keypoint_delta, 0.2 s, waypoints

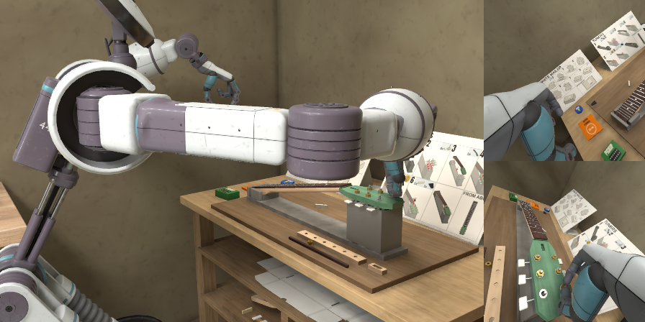R 382 398 1248, -1 100 -1, 16 1 99, 0, tips 24 44 133, 27 72 135, 9 54 91. L -82 215 1881, 1 100 0, -94 0 -35, 42, tips 22 -16 147, 21 -101 148, 9 -55 93. Base. Camera 566, -1 23 97, 100 4 0

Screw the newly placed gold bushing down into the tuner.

R498500499497500502508500498t501504498i501496498m500500496 L500500500t499499500i500500500m500500499 B500500500
